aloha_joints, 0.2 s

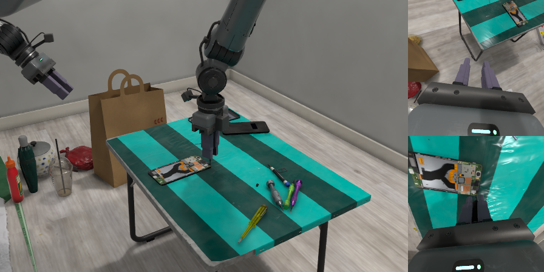R joints -5 89 -58 115 -30 -23 -139, 172 -459 49, 0 0 -100, 87 -49 0, 13. L joints 44 41 -87 113 -34 -16 -134, 319 -20 137, 3 -69 -72, -100 -4 0, 29. Torso joints 159. Base. Camera -843 -553 637, 88 10 -47, 11 -99 0
[0.771, 0.724, -1.514, 1.972, -0.586, -0.278, -2.346, 0.31, -0.081, 1.551, -1.015, 2.007, -0.518, -0.405, -2.419, 0.14, 0.159, 0.000, 0.000, 0.000]

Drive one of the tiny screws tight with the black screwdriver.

[0.771, 0.726, -1.514, 1.974, -0.586, -0.278, -2.346, 0.31, -0.090, 1.540, -1.012, 2.001, -0.513, -0.412, -1.988, 0.00, 0.158, 0.000, 0.000, 0.000]
